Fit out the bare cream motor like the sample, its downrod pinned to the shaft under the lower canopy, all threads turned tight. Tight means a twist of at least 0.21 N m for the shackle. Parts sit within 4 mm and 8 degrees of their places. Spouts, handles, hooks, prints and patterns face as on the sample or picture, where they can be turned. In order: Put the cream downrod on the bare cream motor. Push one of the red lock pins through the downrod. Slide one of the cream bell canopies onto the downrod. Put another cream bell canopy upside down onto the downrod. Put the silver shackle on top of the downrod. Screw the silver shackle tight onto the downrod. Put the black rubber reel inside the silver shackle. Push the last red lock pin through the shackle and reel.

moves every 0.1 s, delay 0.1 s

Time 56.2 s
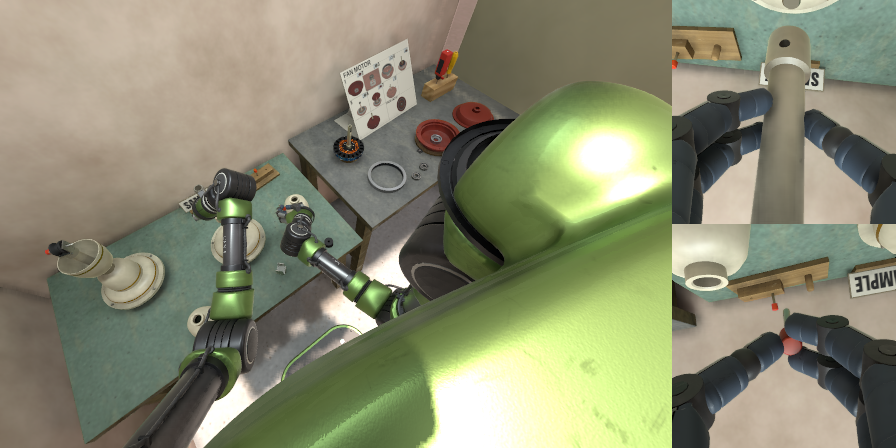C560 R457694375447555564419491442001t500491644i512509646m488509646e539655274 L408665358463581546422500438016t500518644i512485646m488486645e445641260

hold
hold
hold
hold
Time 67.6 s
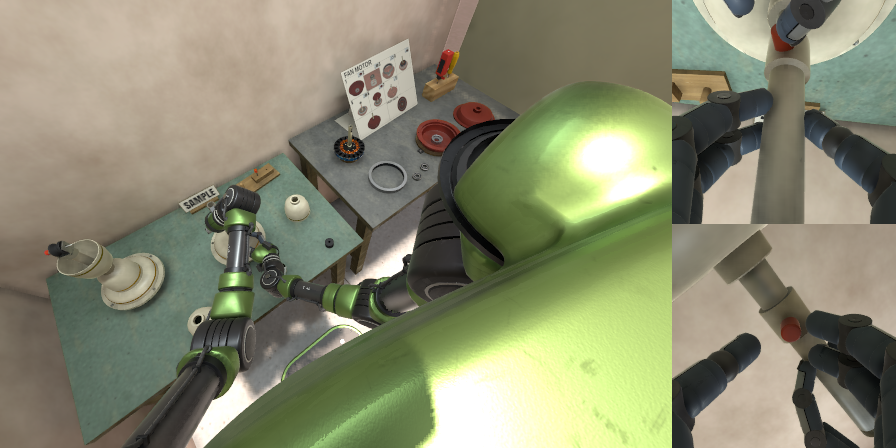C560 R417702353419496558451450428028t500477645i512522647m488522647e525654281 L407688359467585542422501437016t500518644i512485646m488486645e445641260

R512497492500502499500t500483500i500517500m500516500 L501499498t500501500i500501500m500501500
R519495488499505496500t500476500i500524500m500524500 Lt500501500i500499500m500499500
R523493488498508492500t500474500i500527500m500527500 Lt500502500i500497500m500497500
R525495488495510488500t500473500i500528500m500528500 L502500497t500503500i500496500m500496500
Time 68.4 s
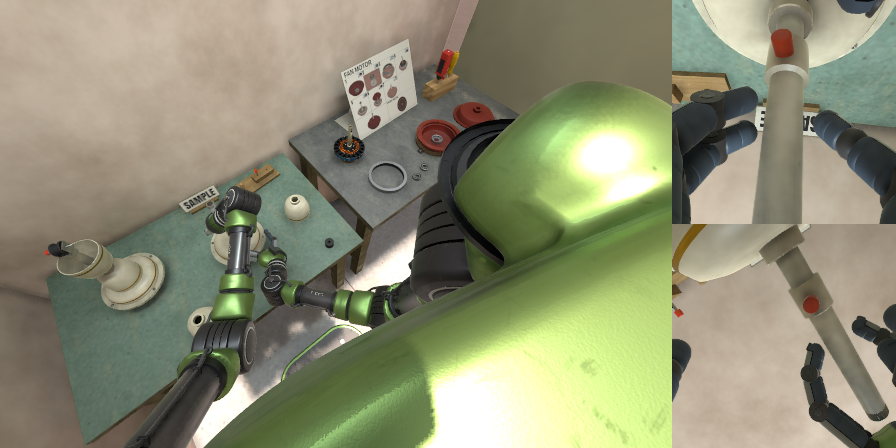C560 R431703349429519568432457441124t500429646i512570647m488570647e536655276 L409688357467585541422501437038t500529645i512474646m488474646e445642258

R558514521497499481500 L523494472498504501500t500512500i500486500m500487500
R558512532499498481500 L524489472496509501500t500520500i500479500m500480500
R552509539498499479500 L520483475493515502500t500525500i500475500m500474500
R545508544495501477500 L515478479491519503500t500526500i500473500m500474500
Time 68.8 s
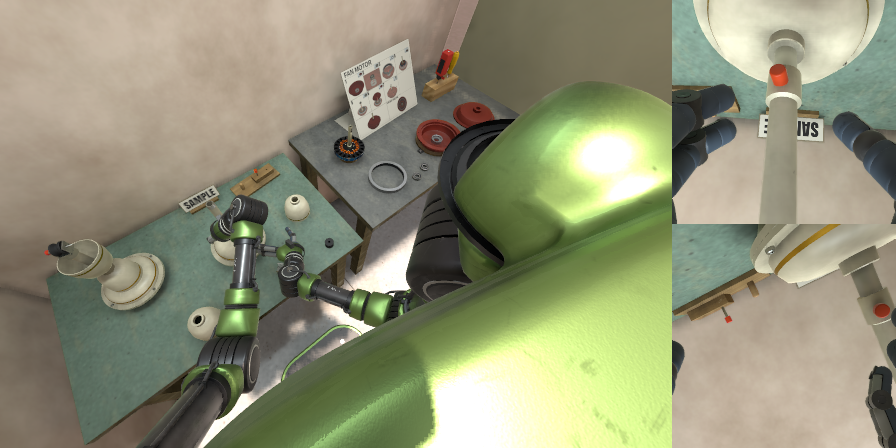C560 R446707355433534566426468441126t500427645i512572647m488572647e543655273 L414686350469586541419499441068t500543645i512458647m488459647e446646252

R540507547493502475500 L508476481489521505500t500523501i500474500m500477501
R538505550492503474500 L503478480488522506500m500485501
R538504552491502474500 L500480479487522506500t500510500m500490500
R536505552491501475500 L498485475485521507500m500495499
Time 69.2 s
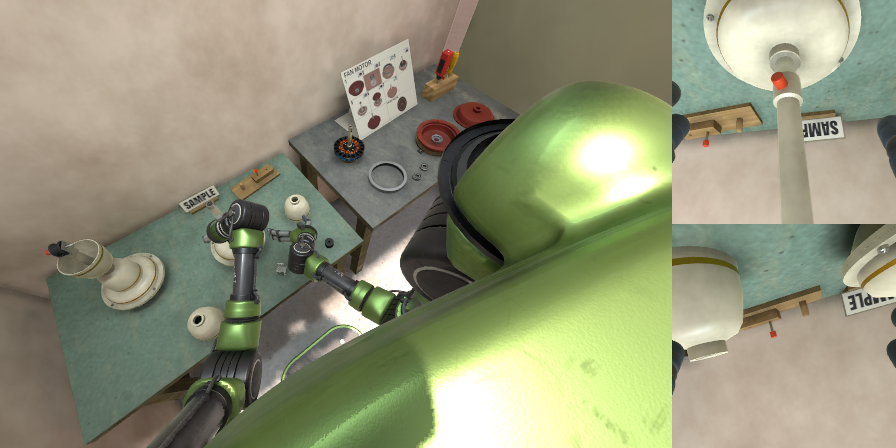C560 R460710371448557563418485445126t500427645i512572647m488572647e540655273 L417679343474589537407488464124t500571646i512429647m488431647e448649244

R529507549491499477500 L495490472484520508500
R519512543493499481500 L493498467483518508500
R508517535495499487500 L491506463482517509500
R501516525497500492500 L491514460482516509500
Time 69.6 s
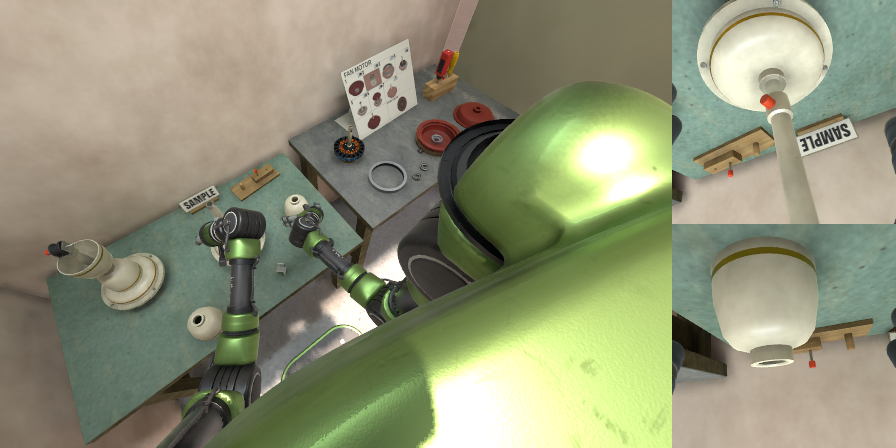C560 R468714385461572557417498445126t500427645i512572647m488572647e532655281 L415677334473592527404476487126t500573646i512428647m488428647e447651238

R498511514 L491519460483515509500
L493520463485513508500
L495518469488511507500
L497513477491508506500
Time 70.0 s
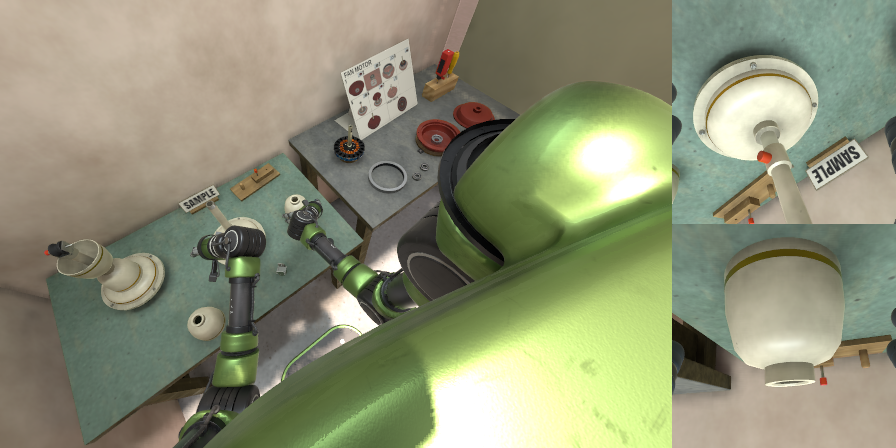C560 R468717389463574556417500445126t500427645i512572647m488572647e529654284 L413683323467593516406466506126t500573646i512428647m488428647e447653228

L499508487
hold
hold
L500500499500501500500
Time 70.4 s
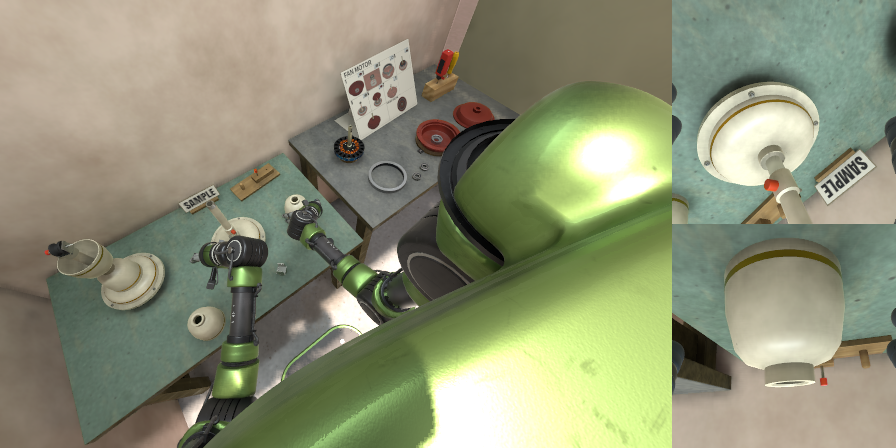C560 R468717389463574556417500445126t500427645i512572647m488572647e529654285 L412685320465593513408463511126t500573646i512428647m488428647e447654225

hold
hold
L500499498500500500500
R498503502
R495509506
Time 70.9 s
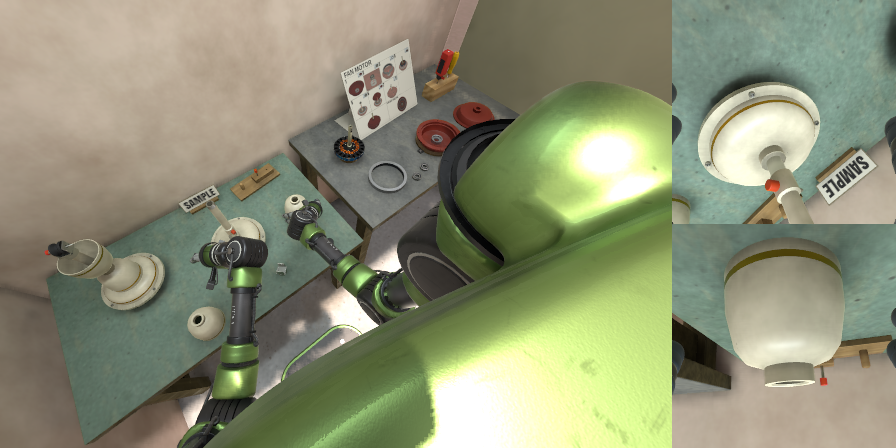C560 R468717389463574556417500445126t500427645i512572647m488572647e529654285 L412685319465593513408463512126t500573646i512428647m488428647e447654225

R492516511
R490521514
R488523516
R487524517
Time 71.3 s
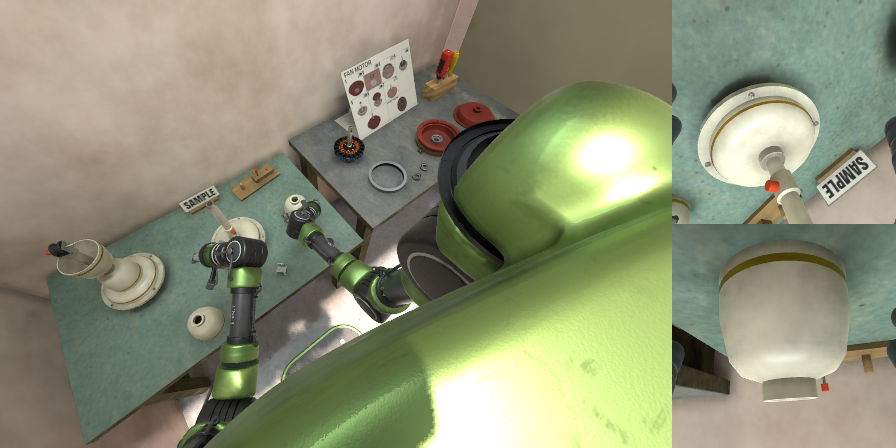C560 R466721391463574556417500445126t500427645i512572647m488572647e526654288 L412685319465593513408463512126t500573646i512428647m488428647e447654225

R488522517t500505500i500495500m500495500
R490519514 L501499499
R493513510t500505500i500495500m500496500
Rt500505500i500496500m500496500
